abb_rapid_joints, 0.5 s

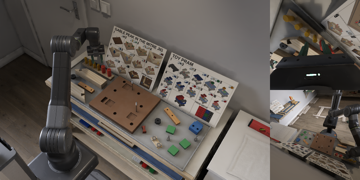R joints -34 62 46 0 72 -11, 667 323 108, 0 -1 -100, 70 -71 0, 45. Torso joints 470. Base. Camera -173 -611 1226, 53 39 -75, 59 -80 0
MoveAbsJ [-33.5,62.3,46.3,-0.2,71.6,-11.2], vmax, fine, tool0;
g_MoveTo 45.1;
Set_torso [470.0];
Set_base [0.0,0.0,0.0];

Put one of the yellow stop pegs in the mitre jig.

MoveAbsJ [-33.4,63.0,46.8,0.3,69.9,-11.5], vmax, fine, tool0;
Set_base [0.0,-0.1,0.0];
